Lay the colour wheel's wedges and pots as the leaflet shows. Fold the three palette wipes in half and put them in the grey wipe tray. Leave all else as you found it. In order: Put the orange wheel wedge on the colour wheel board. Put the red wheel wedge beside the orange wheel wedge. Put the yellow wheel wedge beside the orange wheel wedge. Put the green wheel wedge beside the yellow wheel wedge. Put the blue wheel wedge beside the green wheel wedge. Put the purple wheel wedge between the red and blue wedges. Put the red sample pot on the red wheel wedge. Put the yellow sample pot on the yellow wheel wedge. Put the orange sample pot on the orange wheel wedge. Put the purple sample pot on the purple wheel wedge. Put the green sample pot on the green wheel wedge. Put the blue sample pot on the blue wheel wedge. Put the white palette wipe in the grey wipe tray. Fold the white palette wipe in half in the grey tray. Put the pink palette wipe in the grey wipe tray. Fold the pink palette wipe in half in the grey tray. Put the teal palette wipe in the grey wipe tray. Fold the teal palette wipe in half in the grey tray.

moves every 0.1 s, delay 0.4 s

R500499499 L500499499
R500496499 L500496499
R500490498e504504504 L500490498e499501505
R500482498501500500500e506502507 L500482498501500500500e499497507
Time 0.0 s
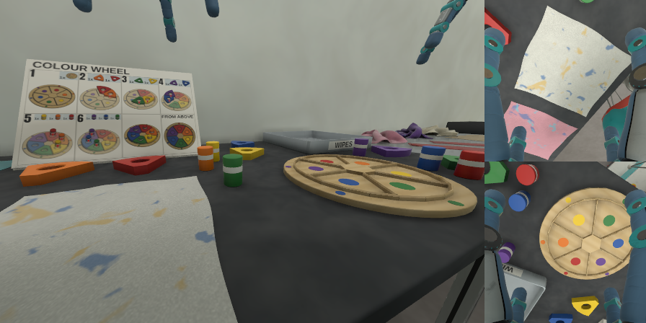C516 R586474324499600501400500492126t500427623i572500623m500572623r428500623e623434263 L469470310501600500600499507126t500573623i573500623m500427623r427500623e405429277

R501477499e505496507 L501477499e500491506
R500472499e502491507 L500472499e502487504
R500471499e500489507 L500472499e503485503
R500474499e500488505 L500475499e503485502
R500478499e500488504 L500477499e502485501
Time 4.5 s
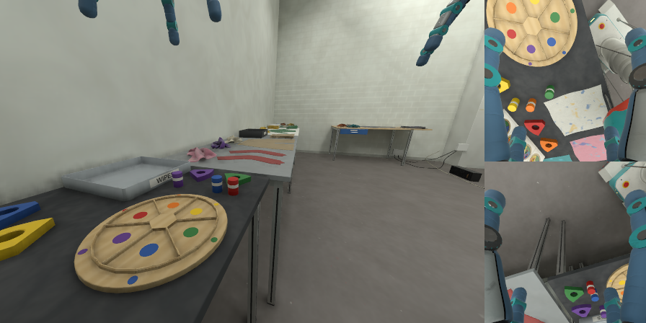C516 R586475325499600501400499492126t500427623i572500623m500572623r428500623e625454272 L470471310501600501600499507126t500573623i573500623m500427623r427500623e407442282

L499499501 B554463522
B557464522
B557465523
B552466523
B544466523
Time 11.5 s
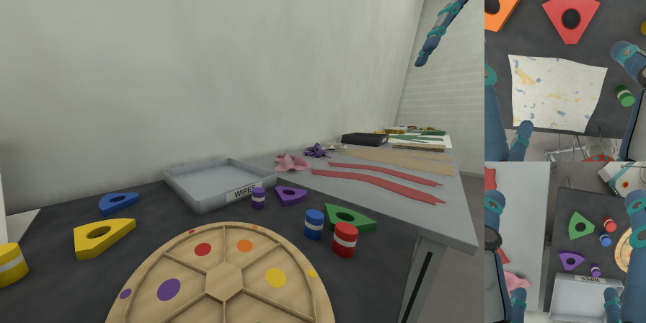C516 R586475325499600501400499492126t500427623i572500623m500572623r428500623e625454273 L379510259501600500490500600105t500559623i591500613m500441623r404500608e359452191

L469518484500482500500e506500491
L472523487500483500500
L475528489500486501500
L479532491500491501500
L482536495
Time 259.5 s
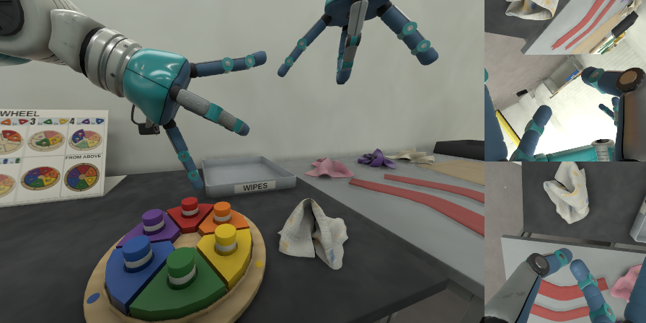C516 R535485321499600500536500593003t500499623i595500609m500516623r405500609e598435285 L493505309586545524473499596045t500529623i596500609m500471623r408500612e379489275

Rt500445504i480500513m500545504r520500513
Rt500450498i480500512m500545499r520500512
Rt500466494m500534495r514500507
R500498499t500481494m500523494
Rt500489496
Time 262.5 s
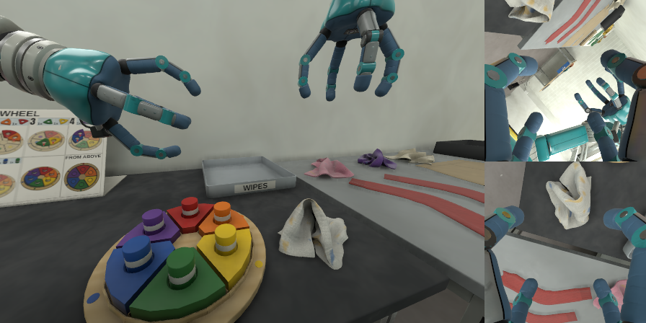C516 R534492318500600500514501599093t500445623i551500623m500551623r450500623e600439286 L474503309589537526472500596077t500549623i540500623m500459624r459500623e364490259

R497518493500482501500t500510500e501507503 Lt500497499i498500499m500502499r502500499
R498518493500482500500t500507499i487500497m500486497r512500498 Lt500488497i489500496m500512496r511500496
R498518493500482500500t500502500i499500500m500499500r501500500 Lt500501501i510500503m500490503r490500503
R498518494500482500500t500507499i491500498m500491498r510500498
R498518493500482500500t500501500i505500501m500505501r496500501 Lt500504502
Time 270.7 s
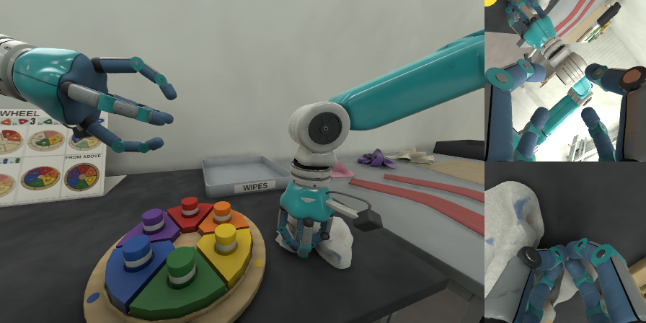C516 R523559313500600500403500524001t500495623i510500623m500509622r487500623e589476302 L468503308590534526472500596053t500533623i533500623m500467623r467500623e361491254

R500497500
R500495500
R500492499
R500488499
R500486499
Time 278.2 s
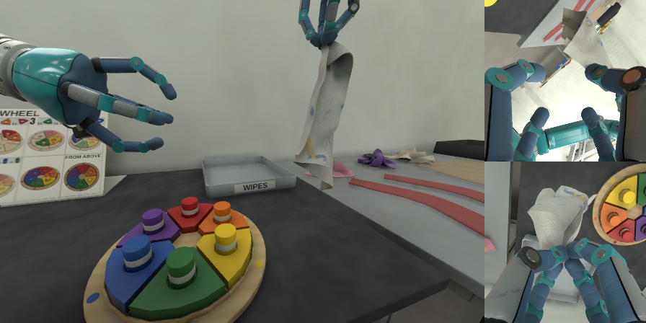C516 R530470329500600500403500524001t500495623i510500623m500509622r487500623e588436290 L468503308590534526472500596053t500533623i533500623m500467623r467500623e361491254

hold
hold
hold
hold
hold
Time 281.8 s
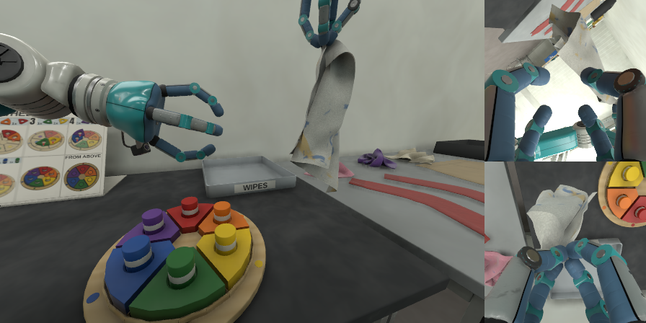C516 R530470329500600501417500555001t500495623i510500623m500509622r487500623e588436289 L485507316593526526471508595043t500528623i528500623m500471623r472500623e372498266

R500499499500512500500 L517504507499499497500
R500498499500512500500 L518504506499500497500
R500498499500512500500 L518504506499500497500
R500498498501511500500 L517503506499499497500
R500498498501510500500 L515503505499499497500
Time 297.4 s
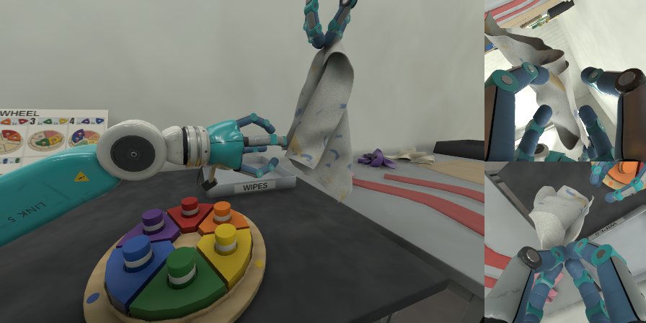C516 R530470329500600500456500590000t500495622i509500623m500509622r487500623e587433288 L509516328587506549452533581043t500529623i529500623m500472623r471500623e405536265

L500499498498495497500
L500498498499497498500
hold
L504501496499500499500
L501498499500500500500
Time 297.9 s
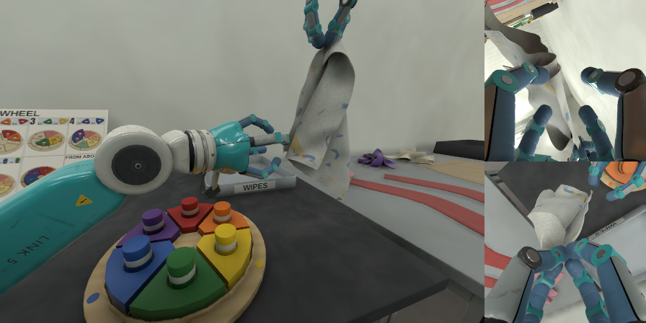C516 R530470329500600500456500590000t500495622i509500623m500509622r487500623e587433288 L509516327580503560444540572043t500529623i529500623m500472623r471500623e416547255

hold
hold
hold
hold
R500498500 L500499500500500500500
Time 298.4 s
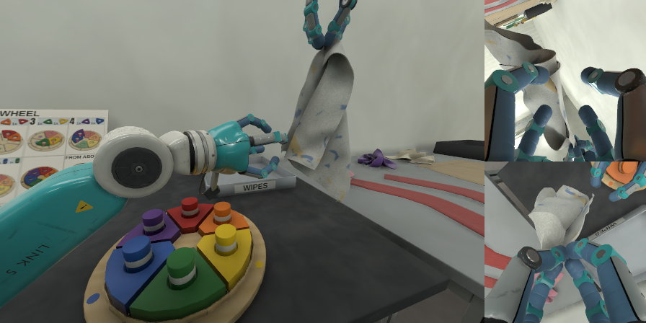C516 R530471329500600500456500590000t500495622i509500623m500509622r487500623e587433288 L508516328579503562443540571043t500529623i529500623m500472623r471500623e416547255

hold
hold
hold
hold
hold
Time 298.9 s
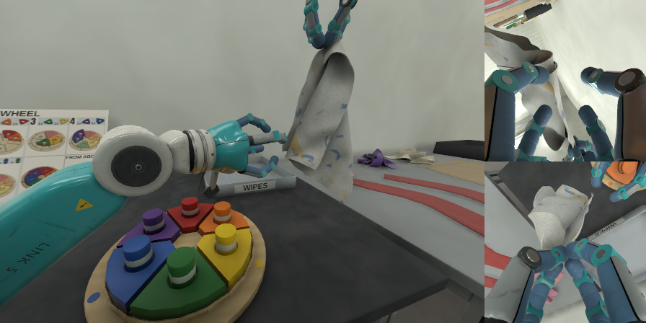C516 R530470329500600500456500590000t500495622i509500623m500509622r487500623e587433288 L508516328579503562443540571043t500529623i529500623m500472623r471500623e416547255

hold
hold
hold
hold
hold
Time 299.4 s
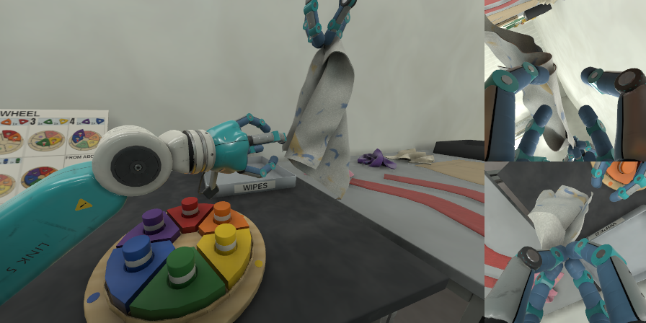C516 R529470329500600500456500590000t500495622i509500623m500509622r487500623e587433288 L508516328579503562442540571043t500529623i529500623m500472623r471500623e416547255

hold
hold
hold
hold
hold
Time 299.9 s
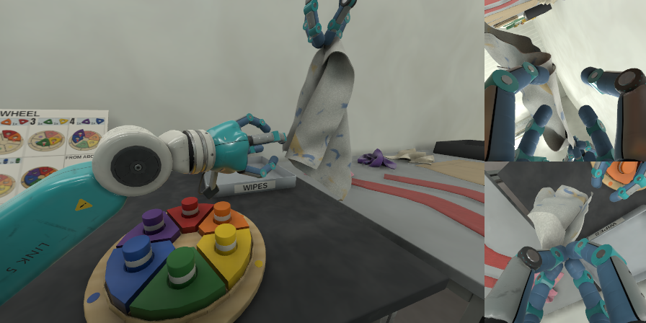C516 R529470329500600500456500590000t500495622i509500623m500509622r487500623e587433288 L508516328579503562442540571043t500529623i529500623m500472623r471500623e416547255

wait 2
Le492494507
Le483488513
L500499500e481484515
L500499499e483484514
L500500499e484484513
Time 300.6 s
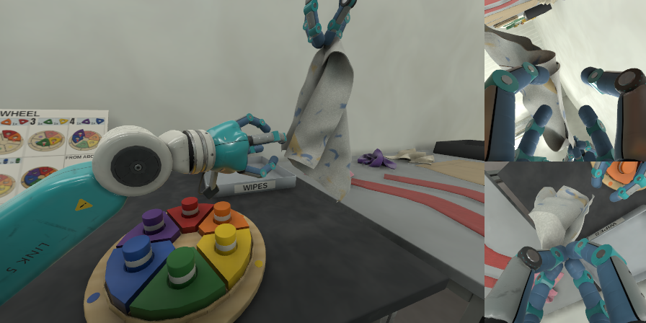C516 R530470329500600500456500590000t500495622i509500623m500509622r487500623e587433288 L508516328579503562442540571043t500529623i529500623m500472623r471500623e416547255

Le489489509
hold
hold
hold
hold
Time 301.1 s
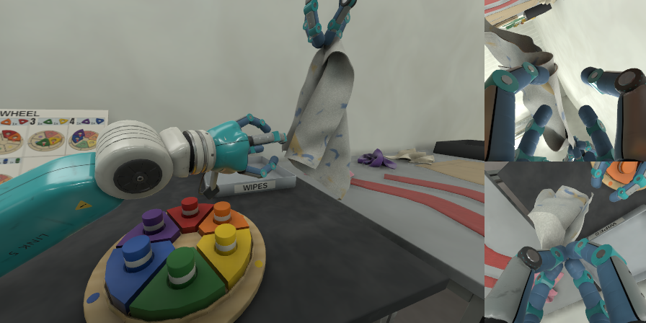C516 R529470329500600500456500590000t500495622i509500623m500509622r487500623e587433288 L508516328579503562443540572043t500529623i529500623m500472623r471500623e406538263

hold
hold
hold
hold
hold
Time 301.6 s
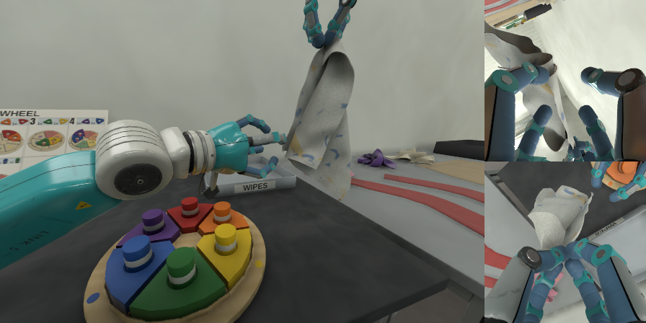C516 R530470329500600500456500590000t500495622i509500623m500509622r487500623e587433288 L508516328579503561443540572043t500529623i529500623m500472623r471500623e406538263

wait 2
L501499499499500501500
L502500499497502502500
L504501499495504503500
L504502500494505505500
L505502500492507507500e493477519
L504502501490508508500
L502501501489507509500
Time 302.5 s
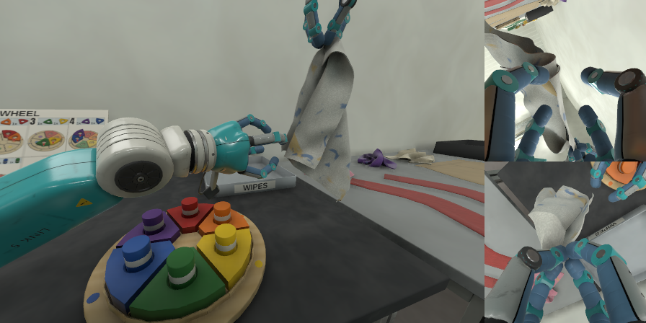C516 R530470329500600500456500590000t500495622i509500623m500509622r487500623e587433288 L508516328579505560443541572043t500529623i529500623m500472623r471500623e406537264

L499499500488507510500
L496497500487507510500
L494493500487506510500
L492490499487505509500e493458516
L491487498488504508500e493458513
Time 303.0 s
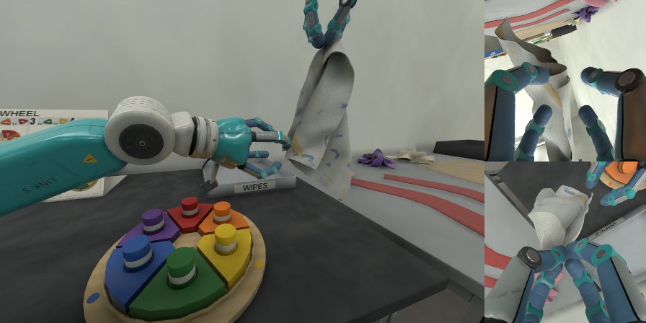C516 R529470329500600500456500590000t500495622i509500623m500509622r487500623e587433288 L511518329584523548447546571043t500529623i529500623m500472623r471500623e402524275

L490485498489503507500e494460510
L490484497490503506500e496466507
L492484497491502505500e498471505
L493486498493501504500e498477503
L495489498495501502500e497483501
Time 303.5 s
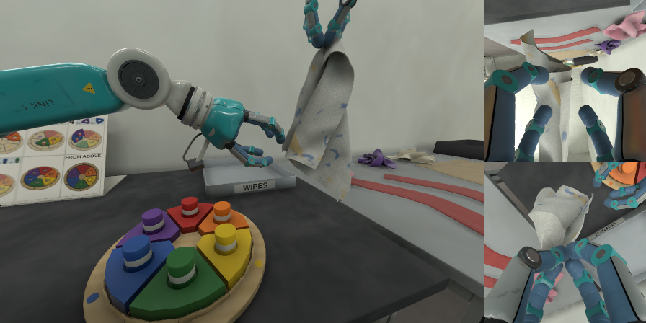C516 R530470329500600500456500590000t500495622i509500623m500509622r487500623e587433288 L507514328582548530445554564043t500529623i529500623m500472623r471500623e397497285

L497493498
hold
hold
hold
R500498499500502500500
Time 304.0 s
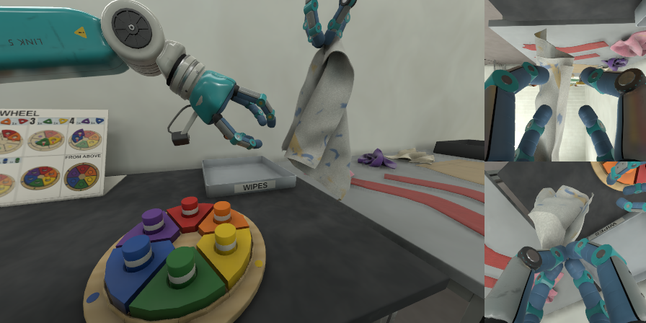C516 R530470329500600500456500590000t500495622i509500623m500509622r487500623e587433288 L503508328580557521443558559043t500529623i529500623m500472623r471500623e396487286

R500498499500503500500
R500499498500505500500
R500499498500507500500
R501498499500510500500i475500483
R500498499501512500500
R500499499501513500500
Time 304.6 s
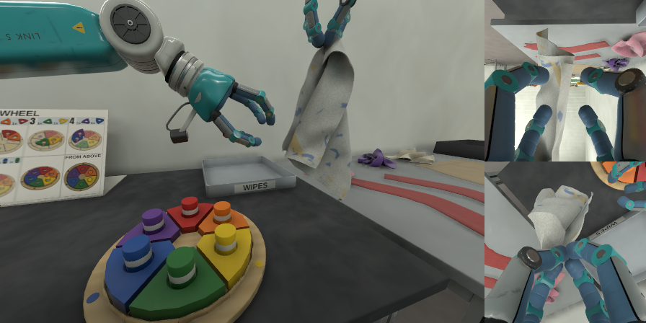C516 R529470329500600500458500591000t500495622i509500623m500509622r487500623e587433288 L503508327580557520443558559043t500529623i529500623m500472623r471500623e396486286

R500499499500515500500
R500498499500517500500
R500498499500519500500
R500498499500521500500e499494496
R500498499500523500500
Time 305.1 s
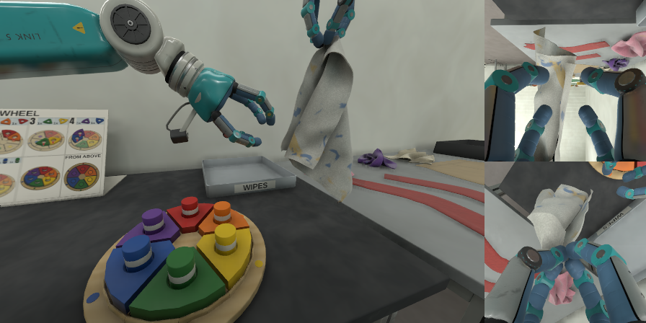C516 R530470329500600501476499597000t500495622i509500623m500509622r487500623e587432287 L503508327580557520444558559043t500529623i529500623m500472623r471500623e396486286

R500498498501523500500
R500499498501523500500
R500499499500524500500
R500499499500524500500
R500499499500523500500
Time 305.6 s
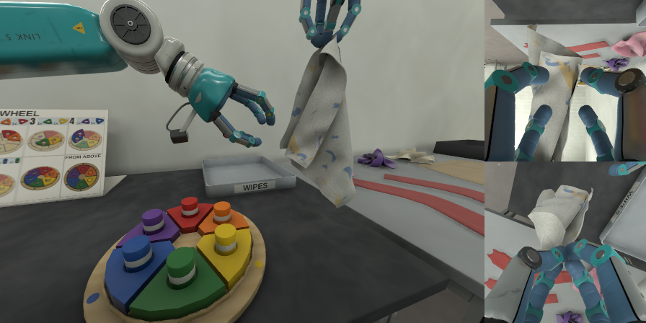C516 R530470329500600500512500599000t500495622i507500622m500509622r487500623e586430286 L503508327580557520444558559043t500529623i529500623m500472623r471500623e396486286

R500498499500523500500e499494495
R500498499501524500500
R500498499501523500500
R500498499500523500500
R501498499500523500500
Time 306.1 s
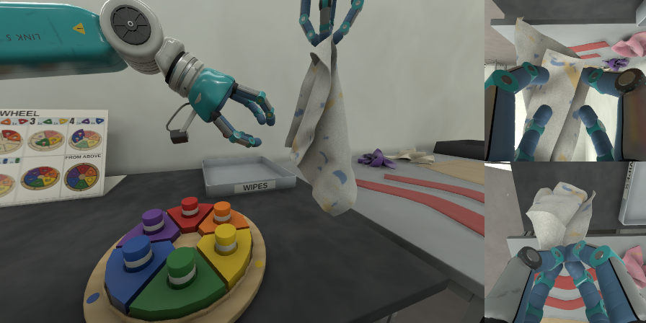C516 R530470329501600500553500585000t500495622i507500622m500509622r487500623e586429285 L503508327580557520444558559043t500529623i529500623m500472623r471500623e396486286

R500499498500522500500
R500499498501521500500
R500499499501519500500
R500498499500517500500e497495496
R500498499500515500500
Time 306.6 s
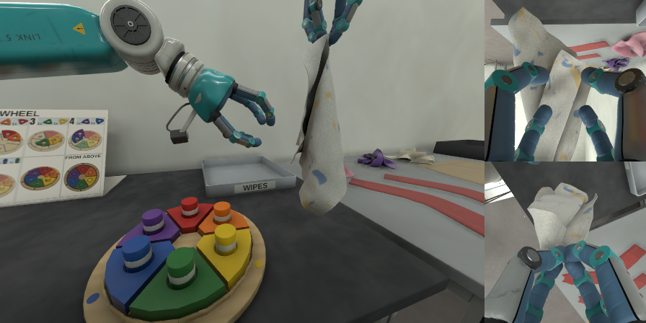C516 R530470329501600500586499551000t500495622i507500622m500509622r487500623e585426283 L503508327580557520444558559043t500529623i529500623m500472623r471500623e396486286

R500498499500514500500 L500498499
R500499499500512500500
R500499499500511500500
R500498499500509500500
R500498499501507500500
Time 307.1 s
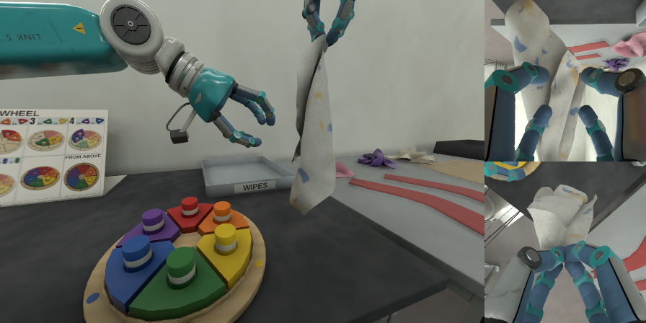C516 R530470329501600500597499522000t500495622i507500622m500509622r487500623e584424282 L503508327580557520444558559043t500529623i529500623m500472623r471500623e396486286

R500499499501505500500
R500499498500503500500
hold
R500498499500501500500
hold
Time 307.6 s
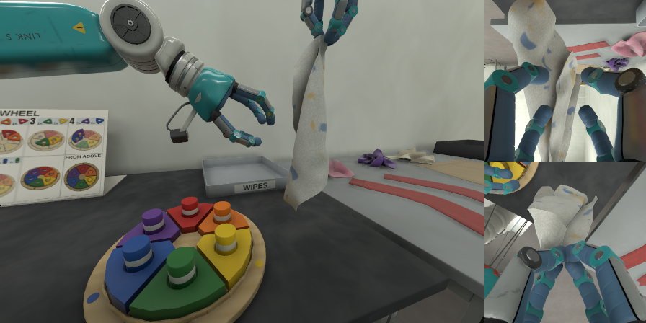C516 R530470329500600500600499504000t500495622i507500622m500509622r487500623e584423281 L503508327580557520443558559043t500529623i529500623m500472623r471500623e396486286

hold
hold
hold
hold
hold
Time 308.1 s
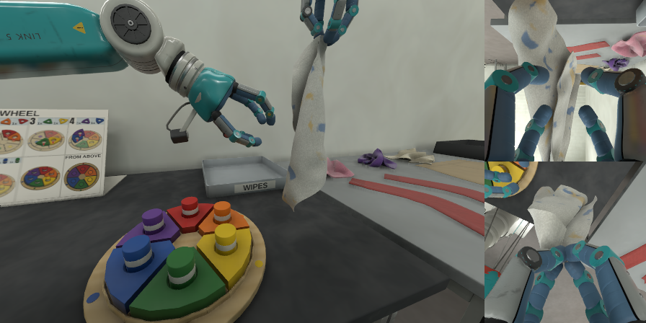C516 R529470329500600500600500500000t500495622i506500622m500509622r487500623e584423281 L503508327580557520444558559043t500529623i529500623m500472623r471500623e396486286

hold
hold
hold
hold
L503500500t500498500i497500499m500502500r502500500
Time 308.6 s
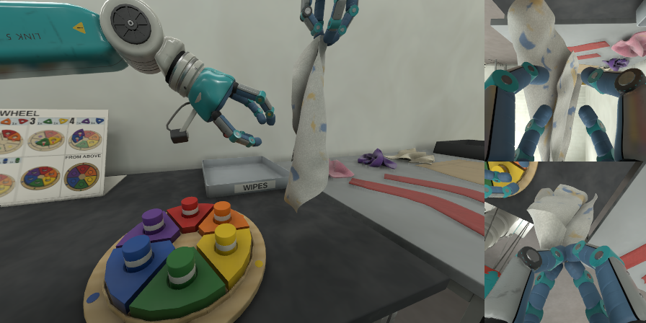C516 R529470329500600500600500500000t500495622i506500622m500509622r487500623e584423281 L503508327580557520444558559043t500529623i529500623m500472623r471500623e396486286

L505501501t500493498i489500496m500510497r510500497
L509502503t500498499i497500499m500503499r502500499
L512504505t500492498i489500497m500511497r510500497
L513505506t500502501i503500502m500497502r497500502
L514505505
L514505505
L514505506r498500501
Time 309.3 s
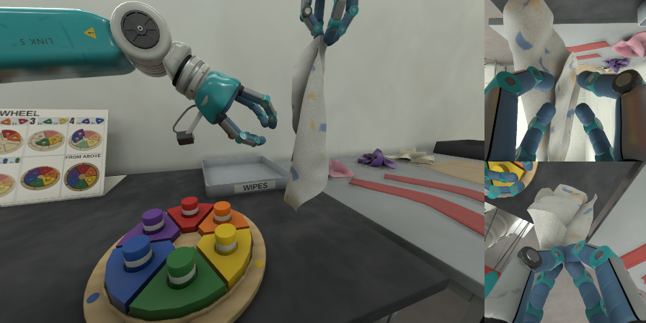C516 R529470329500600500600500500000t500495622i506500622m500509622r487500623e584423281 L506509329580557520444558559034t500525622i523500621m500477622r476500621e398487287

L514505505
L513505505i501500500m500499500
L511505503
L509504502
L507503501
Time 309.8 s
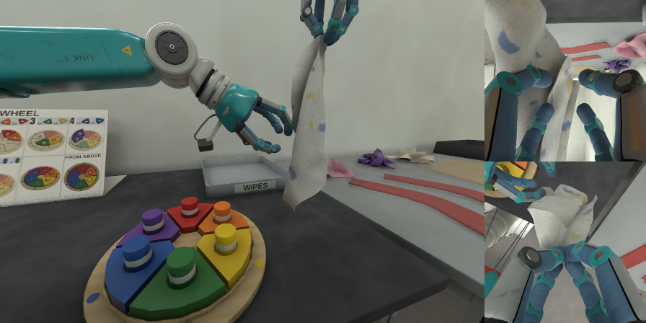C516 R529470329500600500600500500000t500495622i506500622m500509622r487500623e584423281 L513513332580557520444558558038t500526623i525500623m500475623r474500623e405489290

L507503501
L507504501
L508504501
L508504501
L507504501
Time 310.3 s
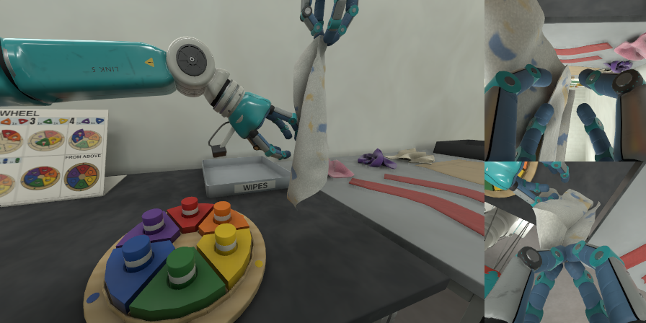C516 R529470329500600500600500500000t500495622i506500622m500509622r487500623e584423281 L518516334580557520444558558039t500526623i526500623m500474623r474500623e411490291

L507504501
L507504500
L505502500
L503501500
hold
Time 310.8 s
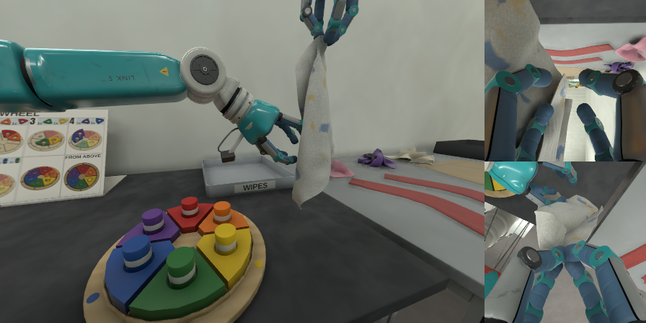C516 R529470329500600500600500500000t500495622i506500622m500509622r487500623e584423281 L522519335580557520443558558039t500526623i526500623m500474623r474500623e415492292

L501499499
hold
hold
hold
hold
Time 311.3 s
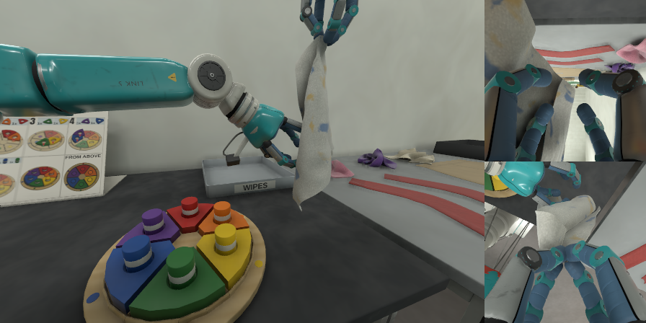C516 R529470329500600500600500500000t500495622i506500622m500509622r487500623e584423281 L524520336580557520443558558039t500526623i526500623m500474623r474500623e418493292

hold
hold
hold
hold
hold
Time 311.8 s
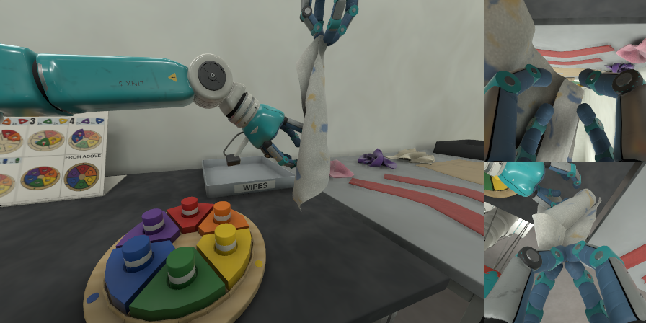C516 R529470329500600500600500500000t500495622i506500622m500509622r487500623e584423281 L524520336580557520443558558039t500526623i526500623m500474623r474500623e418493292

hold
hold
hold
hold
hold
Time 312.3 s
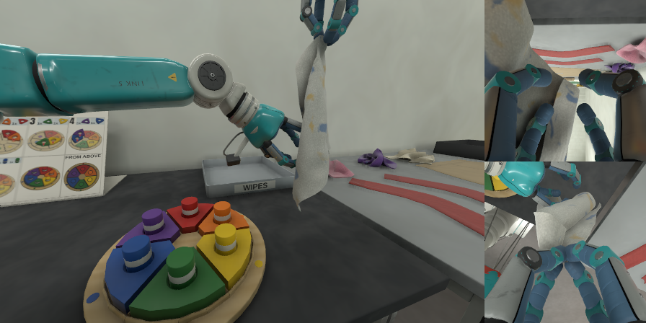C516 R529470329500600500600500500000t500495622i506500622m500509622r487500623e584423281 L524520336580557520443558558039t500526623i526500623m500474623r474500623e418493292

hold
hold
hold
hold
L496498498
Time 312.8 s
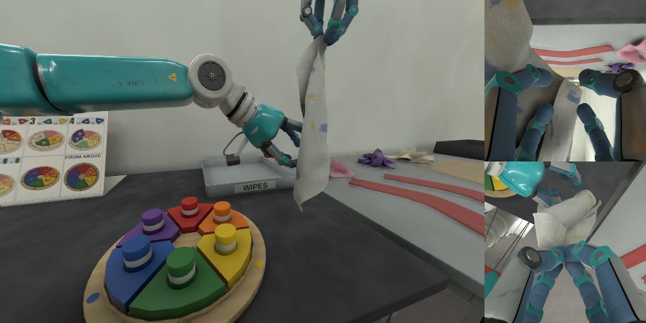C516 R529470329500600500600500500000t500495622i506500622m500509622r487500623e584423281 L524520336580557520443558558039t500526623i526500623m500474623r474500623e418493292

L491497497
L484497496
L479497495t500502500i503500500m500497500r497500500
R500499499500498500500 L472496494
R500499499500495500500 L467495494t500504500i504500500m500496500r496500500
R500498499500493500500 L465494495t500506500i506500500m500494500r494500500
R500498499500490500500 L466493496t500504500i504500500m500496500r496500500
R501499499500487500500 L470494497t500506500i507500500m500493500r493500500
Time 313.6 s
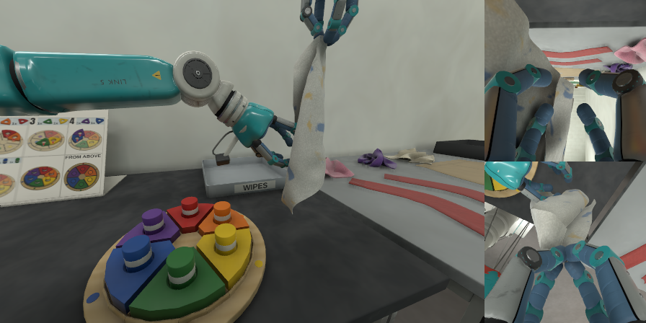C516 R529470329500600500600500500000t500495622i506500622m500509622r487500623e584423281 L518519334580557520443558558039t500526623i526500623m500474623r474500623e412493291

R500499499500485500500 L476495498
R500498499500483500500e501501500 L483496498
R500498499500482500500 L489496498
R500498498500482501500 L494497499t500501500
R501499499500482501500
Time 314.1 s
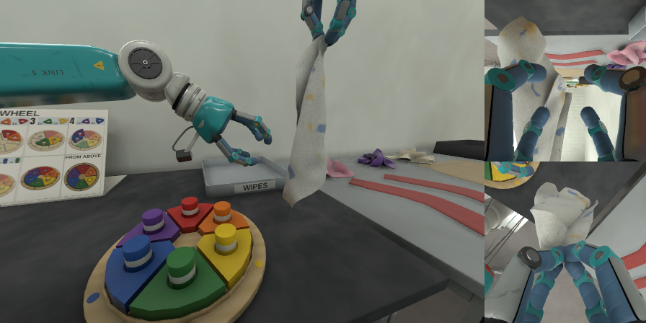C516 R530470329501600500599499516000t500495622i507500622m500509622r487500623e584424282 L501517332580557520443558558052t500533623i533500623m500467624r467500623e396492285

R501499499500482500500
R500498499500483500500
R499498499500483500500
R500499499500482500500
R500499499500482500500
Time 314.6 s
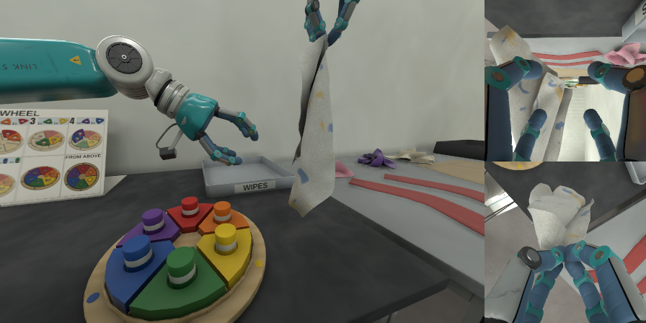C516 R530470329500600500588500547000t500495622i507500622m500509622r487500623e585426283 L495516332580557520443558559060t500536623i537500623m500463624r463500623e391492283

R500498498500482500500e501500500
R500498499500482500500
R500498499500482500500
R501499499500482500500
R500499499500482500500
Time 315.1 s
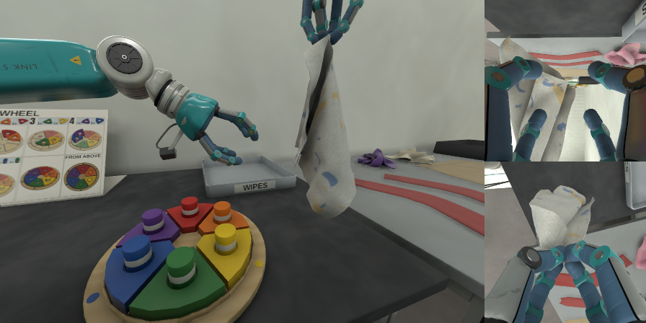C516 R529470329500600500568500573000t500495622i507500622m500509622r488500623e586428284 L495516332579557520443558558060t500536623i537500623m500463624r463500623e392492283

R500499498500483500500
R500498498500482500500
R500498499500482500500
R500498500500483500500
R500499499500482500500
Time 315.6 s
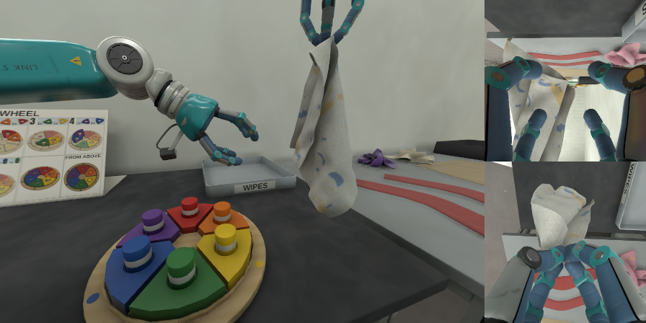C516 R530470329500600500537500593000t500495622i507500622m500509622r488500623e587429285 L495516332580557520443558558060t500536623i537500623m500463624r463500623e392492283

R500499499500482500500e501501500
R500499499500482500500
R500498499500483500500
R500499499500483500500
R500498499500484500500
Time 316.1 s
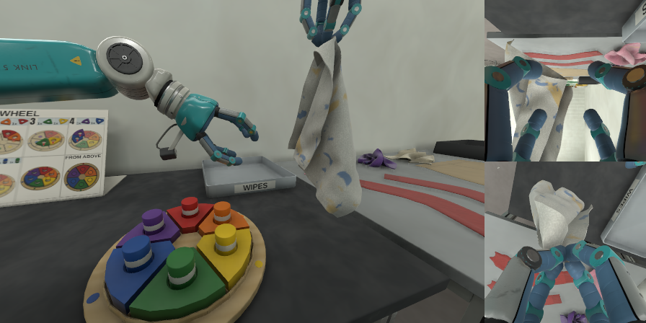C516 R530470329500600500508500600000t500495622i507500622m500509622r488500623e587431287 L495516332580557520443558558060t500536623i537500623m500463624r463500623e392492283

R500498498500486500500
R500499498500488500500
R500499499500491500500
R500498499500495500500
R500498499500498500500
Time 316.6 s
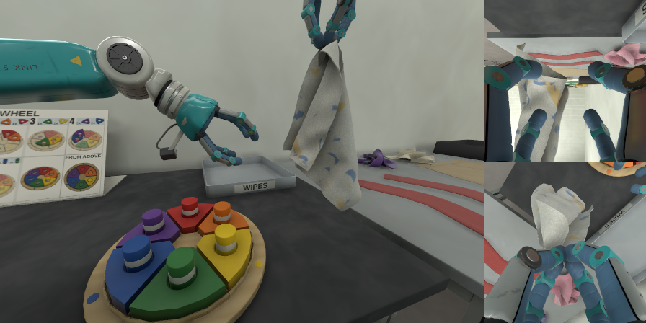C516 R530470329500600500476500597000t500495622i506500622m500509622r488500623e587432287 L495516332580557520443558558060t500536623i537500623m500463624r463500623e392492283

hold
hold
hold
hold
hold
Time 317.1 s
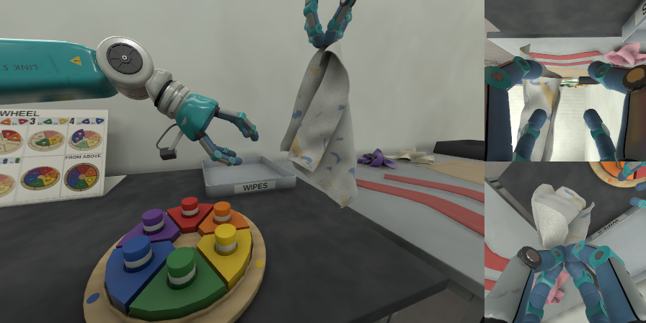C516 R530470329500600500462500593000t500495622i507500622m500509622r488500623e587433288 L495516332580557520443558558060t500536623i537500623m500463624r463500623e392492283

hold
hold
hold
hold
hold
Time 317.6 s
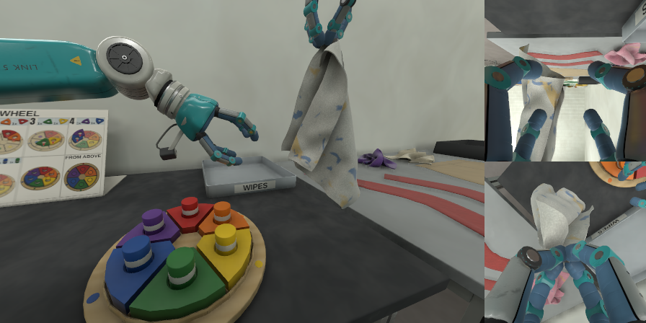C516 R530470329500600500463500593000t500495622i507500622m500509622r488500623e587433288 L495516332580557520443558558060t500536623i537500623m500463624r463500623e392492283

hold
hold
L502499500500502500500t500507500i507500500m500493500r493500500
L504498502500504500500
L506498504500506500500
L508498506500508500500
